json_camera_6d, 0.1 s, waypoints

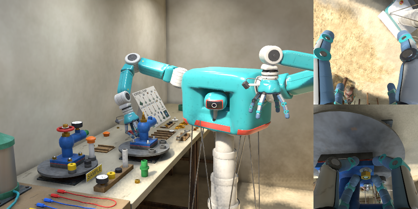R -106 165 1858, 37 93 1, 88 -36 31, 36, tips 0 -25 123, 25 0 123, 0 25 123, -25 0 123. L 416 31 1274, 2 98 19, -69 -12 71, 126, tips 0 73 123, 73 0 123, 0 -73 123, -73 0 123. Base. Camera 605, -2 -98 -19
{"right": {"position": [-0.106, 0.165, 1.858], "rotation": [-0.291, 0.103, 0.951, 0.881, -0.359, 0.308], "gripper": 0.036, "thumb": [0.000, -0.025, 0.123], "index": [0.025, 0.000, 0.123], "middle": [0.000, 0.025, 0.123], "ring": [-0.025, 0.000, 0.123]}, "left": {"position": [0.416, 0.031, 1.274], "rotation": [-0.723, 0.145, -0.676, -0.691, -0.122, 0.713], "gripper": 0.126, "thumb": [0.000, 0.073, 0.123], "index": [0.073, 0.000, 0.123], "middle": [0.000, -0.073, 0.123], "ring": [-0.073, 0.000, 0.123]}, "base": [0.000, 0.000, 0.000]}

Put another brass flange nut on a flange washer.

{"right": {"position": [-0.115, 0.156, 1.860], "rotation": [-0.298, 0.105, 0.949, 0.879, -0.359, 0.315], "gripper": 0.031, "thumb": [0.000, -0.020, 0.123], "index": [0.020, 0.000, 0.123], "middle": [0.000, 0.021, 0.124], "ring": [-0.020, 0.000, 0.123]}, "left": {"position": [0.418, 0.031, 1.274], "rotation": [-0.723, 0.144, -0.676, -0.691, -0.122, 0.713], "gripper": 0.126, "thumb": [0.000, 0.073, 0.123], "index": [0.073, 0.000, 0.123], "middle": [0.000, -0.073, 0.123], "ring": [-0.073, 0.000, 0.123]}, "base": [0.000, 0.000, 0.000]}
